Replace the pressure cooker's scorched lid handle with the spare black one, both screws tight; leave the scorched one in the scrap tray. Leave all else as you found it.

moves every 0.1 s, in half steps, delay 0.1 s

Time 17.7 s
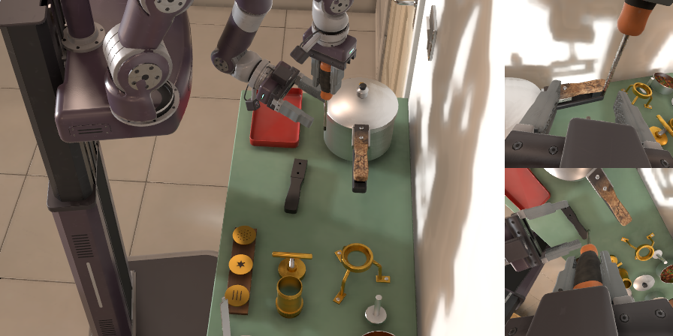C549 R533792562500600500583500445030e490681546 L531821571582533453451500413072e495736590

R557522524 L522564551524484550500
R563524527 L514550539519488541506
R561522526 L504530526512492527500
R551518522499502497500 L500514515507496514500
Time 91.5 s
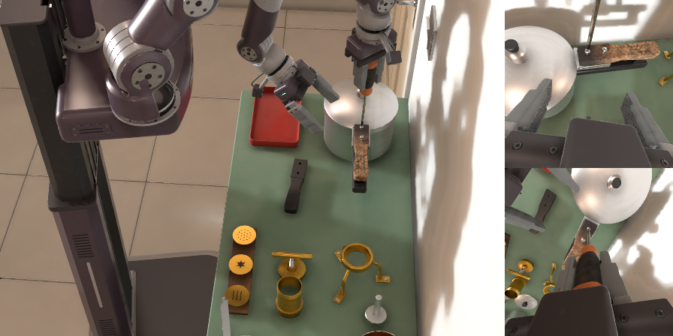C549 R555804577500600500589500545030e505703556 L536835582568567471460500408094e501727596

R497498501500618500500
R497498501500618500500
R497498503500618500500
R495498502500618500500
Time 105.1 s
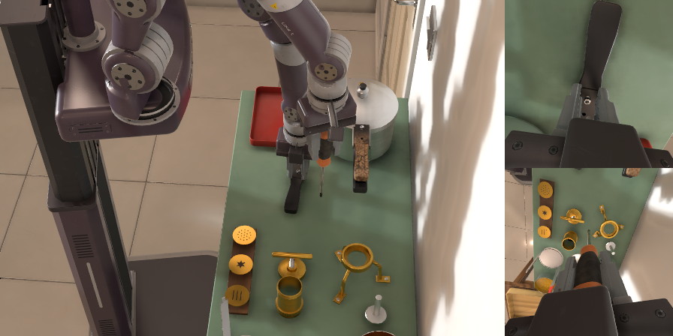C549 R528785511500600500596500529030e482677522 L519873571500600500402500520022e501748582

hold
hold
hold
hold
L497474501
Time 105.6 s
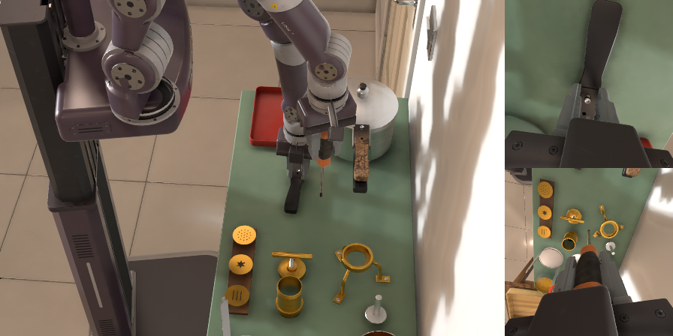C549 R528785511500600500596500529030e482677522 L519873571500600500402500520022e501748582

L497446501
L502418501
L504402502
L510390502
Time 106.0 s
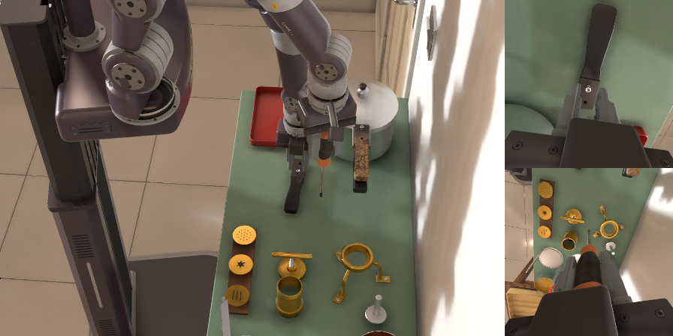C549 R528785511500600500596500529030e482677522 L520863571500600500402500520022e501739582

L518386499500498500500
L536392498501494503500
L557406494501492503500
L584436492501490503500
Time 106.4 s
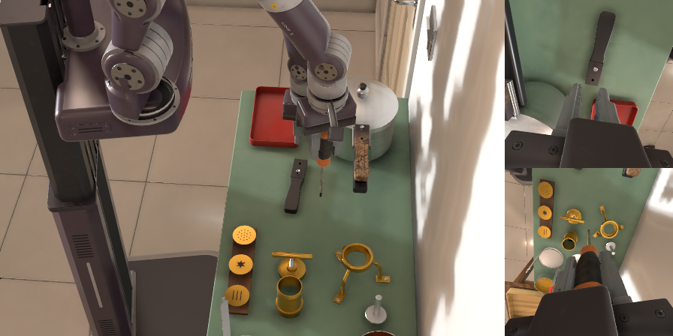C549 R528785511500600500596500529030e482677522 L524840570501600500402501518022e500719585

L602468491500490500500
L606492491500490500500
L595506491500492500500
L566514493500494500500
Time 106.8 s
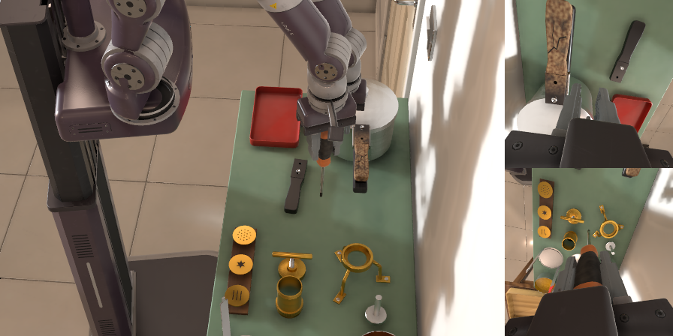C549 R528785511500600500596500529030e482677522 L544832568500600500401500511022e504721589

L534518497
L513512499499498497500
hold
hold
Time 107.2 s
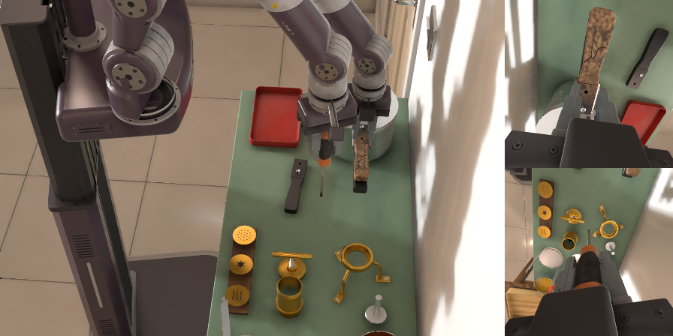C549 R528785511500600500596500529030e482676522 L554836567499600500400499508022e507732590

hold
L500504520
L502510536
L501514544
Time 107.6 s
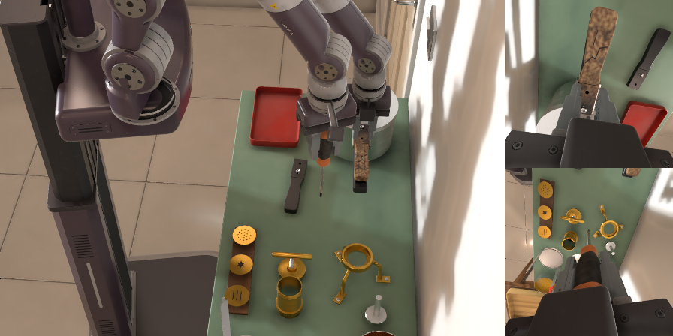C549 R528785511500600500596500529030e482677522 L555836568500600500400500508022e508732590

L500516541
L500516526
L497516512
L498510504
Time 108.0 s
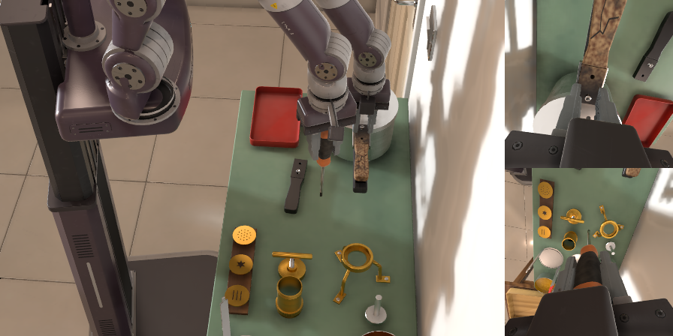C549 R528785511500600500596500529030e482676522 L555840575500600500400500508022e509733594

hold
L497498501
L497498503500500500478
L497498503
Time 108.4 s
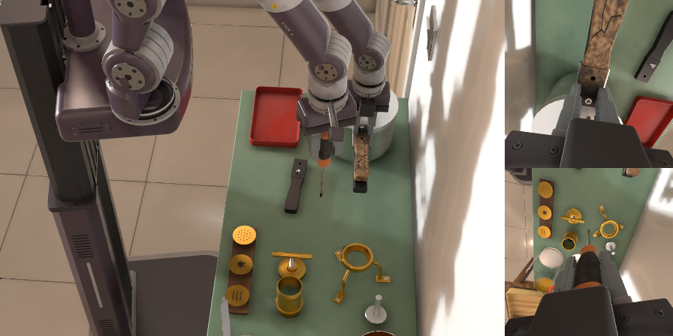C549 R528785511500600500596500529030e482677522 L555841575500600500400500508022e510734594

hold
hold
L497496501
L497490501
L497484501
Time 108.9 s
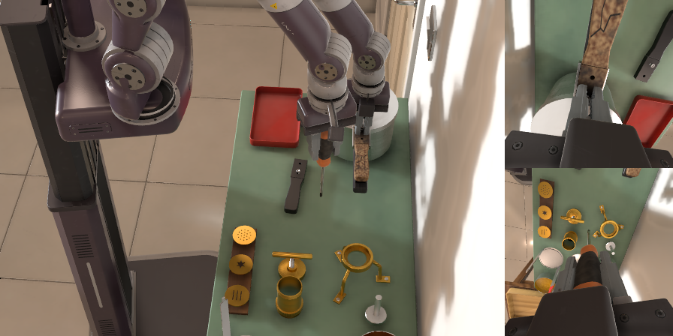C549 R528785511500600500596500529030e482677522 L555841576499600500400499508008e510734594

hold
L500484500
hold
hold
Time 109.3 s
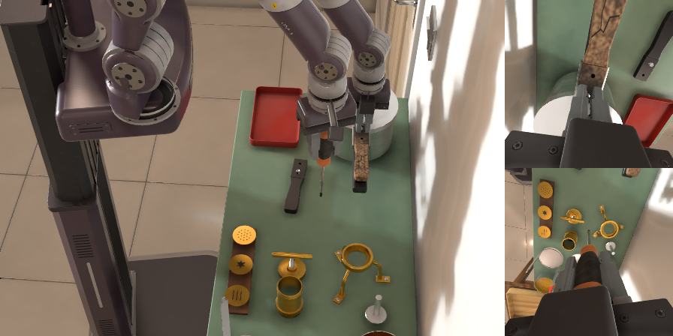C549 R528785511500600500596500529030e482676522 L555839575500600500400500508008e509732594

hold
hold
L497478503
L490458502
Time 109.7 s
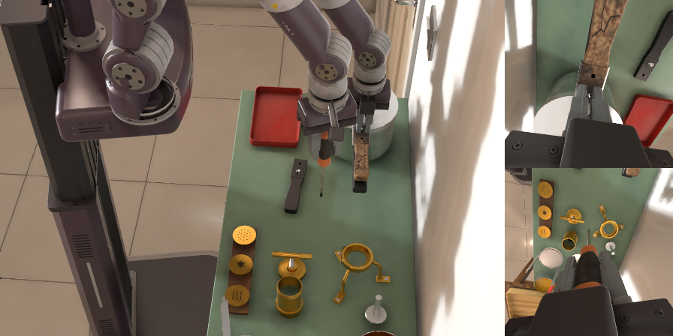C549 R528785511500600500596500529030e482677522 L555839576499600500400499508008e509733594

R495496502 L461458505500504500500
L430476507500508500500
L403496509500510500500
L388518509502510501500
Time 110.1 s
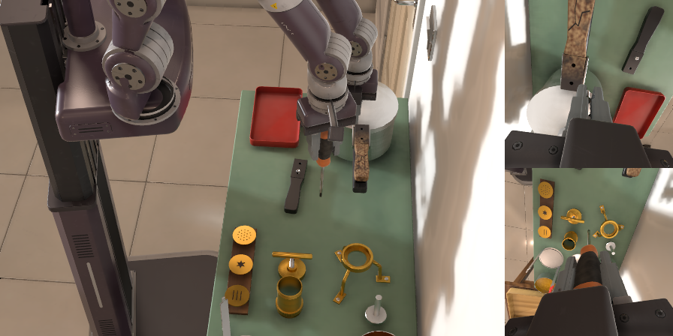C549 R528785511500600500596500529030e482676522 L546833576501600500401501511008e506721594

L391544510502510501500
L405566507501512503500
L432590506499510502500
L459604504
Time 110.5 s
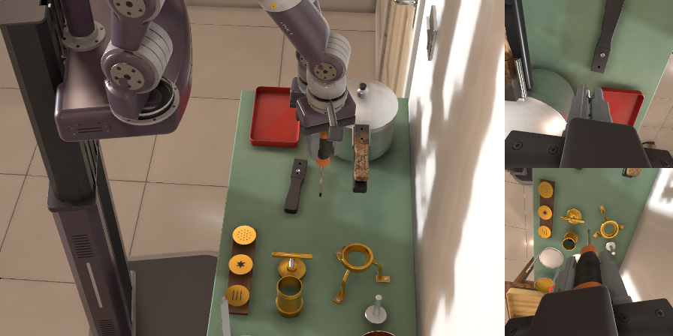C549 R528785511500600500596500529030e482677522 L525843577500600501402500520008e502719590

L479598504498502499500
L486582503
L492556503
L497536503
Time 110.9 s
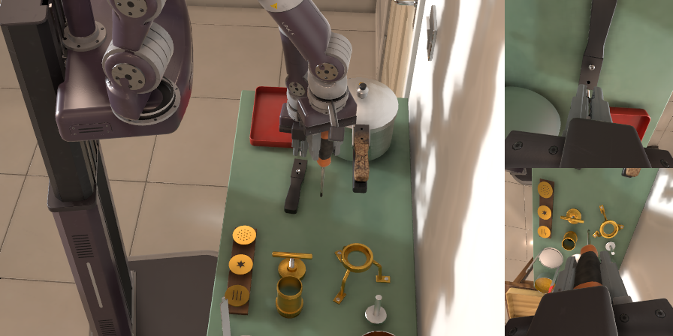C549 R528785511500600500596500529030e482677522 L521863578499600500402499521008e503736588

L499516502
hold
hold
L498504506
L498508510
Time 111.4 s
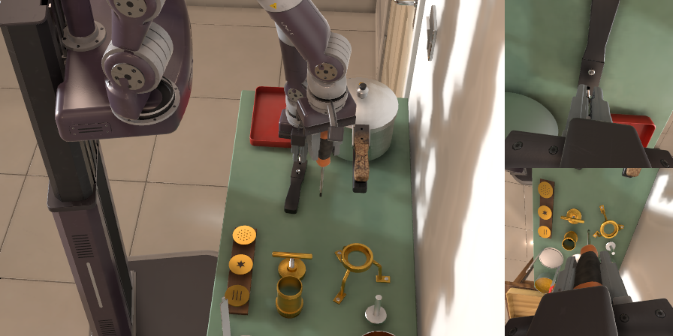C549 R528785511500600500596500529030e482677522 L521866578500600500402500521008e503741588

L499510506
L498508499
L497508497
L496508498
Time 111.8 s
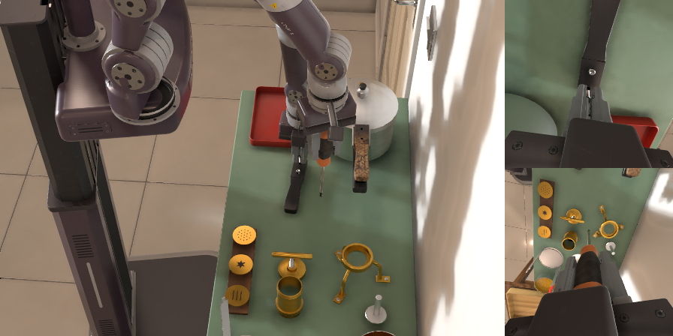C549 R528785511500600500596500529030e482677522 L521868579500600500402500521008e504743588

L498506499
L499504502
hold
hold
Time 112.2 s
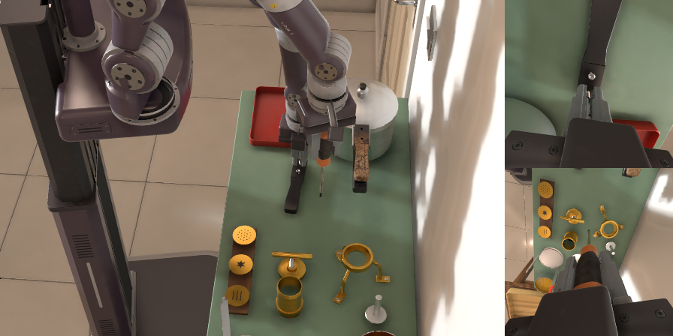C549 R528785511500600500596500529030e482676522 L521870578500600500402500521008e504745588

hold
L497504501
L497510501
L499512502
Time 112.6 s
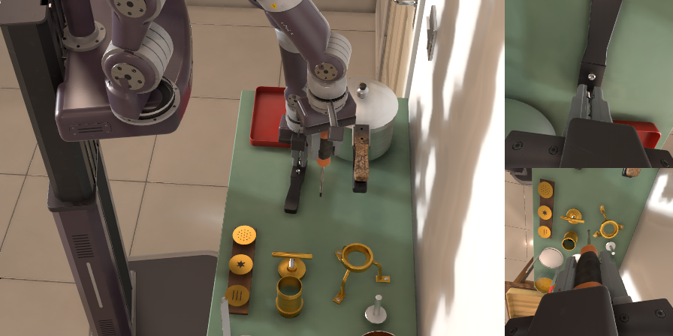C549 R528785511500600500596500529030e482676522 L521871578500600500402500521008e504746588

L499508502
hold
L497500501500500500514
hold
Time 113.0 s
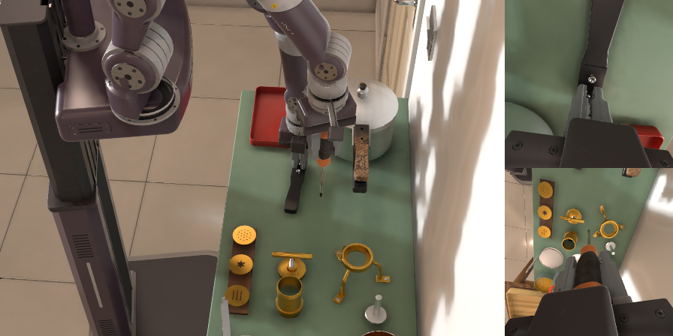C549 R528785511500600500596500529030e482677522 L521873578500600500402500521008e503748588

hold
hold
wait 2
L499472502
L499444502
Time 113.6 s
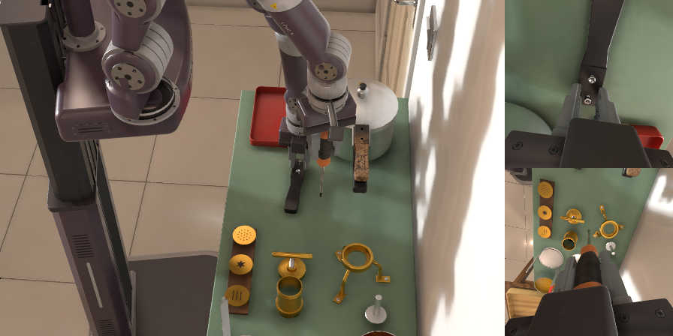C549 R528785511500600500596500529030e482677522 L521873578499600500402499521022e503748588

L502418501
L503404499500500500505
L510390498500498500500
L517386496502496501506
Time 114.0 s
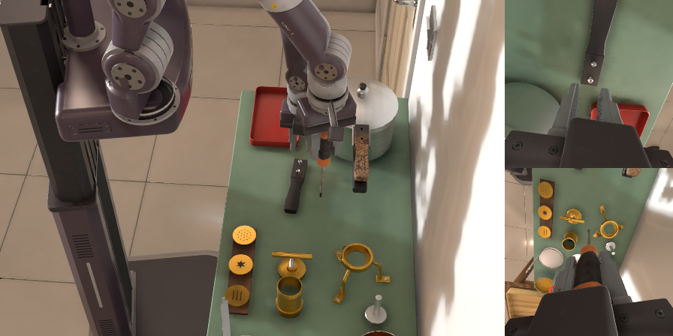C549 R528785511500600500596500529030e482677522 L522855578500600500402501521027e503733588

L535390489501494503500
L555406482499494502509
L579438473499492502500
L598470468502490501509
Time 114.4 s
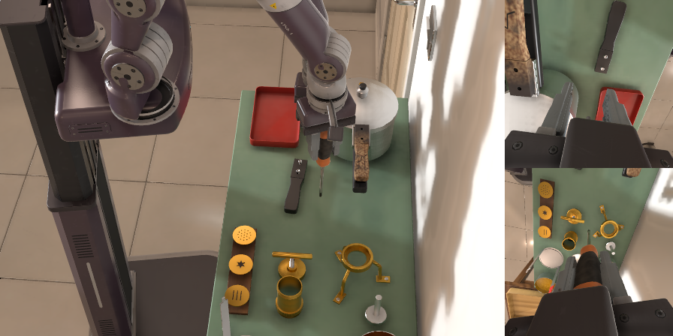C549 R528785511500600500596500529030e482677522 L532834575500600500401501517042e501716591

L598496468502490501500
L589508470500490500504
L563516479498492499500
L533516490
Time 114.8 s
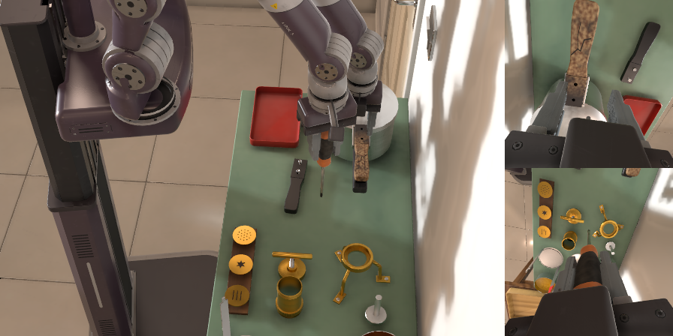C549 R528785511500600500596500529030e482677522 L552834568499600501400499510055e506726590

L512510497499498497500
hold
hold
hold
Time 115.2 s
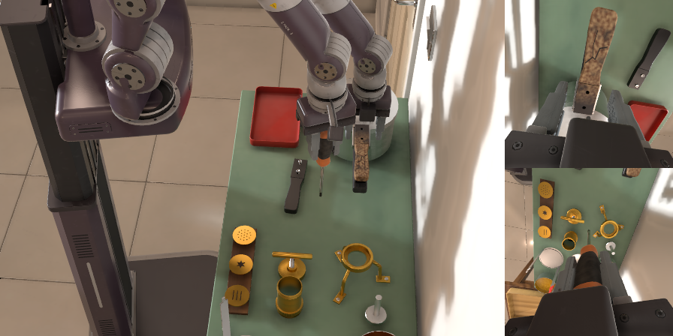C549 R528785511500600500596500529030e482676522 L555836567500600500400500508055e507732590

L498520506500500500494
L498538510500502500491
L498538510
L498528506
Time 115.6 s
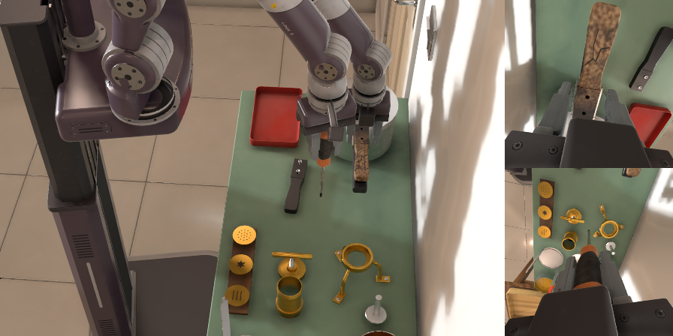C549 R528785511500600500596500529030e482676522 L554841568499600501400499509046e508736590

L497516503
L497504501
hold
L497498501500500500460
